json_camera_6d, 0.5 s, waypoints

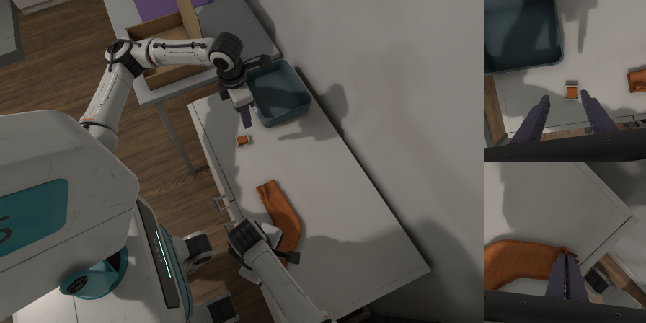R 91 283 788, 32 51 80, -46 82 -34, 4. L 1 -138 871, 14 38 91, 39 83 -41, 60. Base. Camera 855, -5 -43 -90
{"right": {"position": [0.091, 0.283, 0.788], "rotation": [0.831, 0.255, -0.494, -0.455, 0.823, -0.341], "gripper": 0.004}, "left": {"position": [0.001, -0.138, 0.871], "rotation": [0.910, -0.412, 0.035, 0.390, 0.826, -0.407], "gripper": 0.060}, "base": [0.000, 0.000, 0.000]}

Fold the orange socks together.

{"right": {"position": [0.098, 0.259, 0.774], "rotation": [0.875, 0.163, -0.456, -0.377, 0.821, -0.429], "gripper": 0.000}, "left": {"position": [0.002, -0.138, 0.871], "rotation": [0.910, -0.412, 0.036, 0.390, 0.826, -0.407], "gripper": 0.060}, "base": [0.000, 0.000, 0.000]}
